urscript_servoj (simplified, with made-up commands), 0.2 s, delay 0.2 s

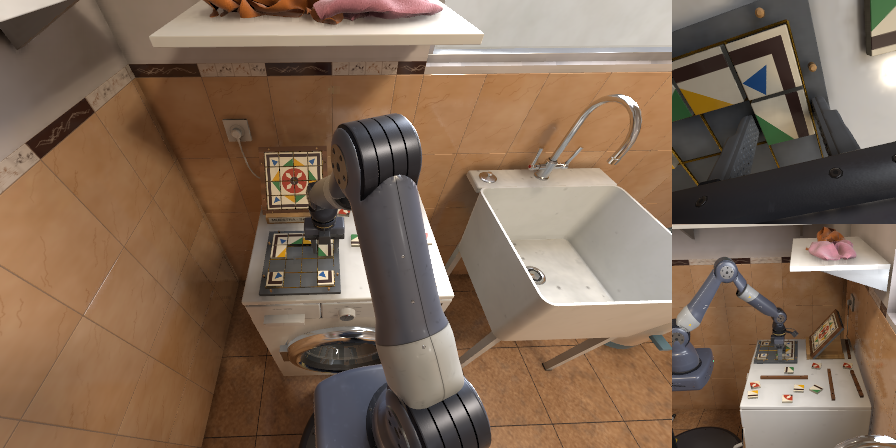R joints -15 49 84 0 47 19, 523 121 31, 0 0 -100, -8 -100 0, 53. Torso joints 538. Base. Camera 20 145 711, 66 -7 -75, -11 -99 0
servoj([-0.2553, 0.8474, 1.4740, -0.0004, 0.8221, 0.3334])
rq_move(133)
set_torso([0.538])
set_base([0.000, 0.000, 0.0000])

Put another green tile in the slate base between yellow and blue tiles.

servoj([-0.2526, 0.8301, 1.4726, -0.0007, 0.8409, 0.3332])
rq_move(117)
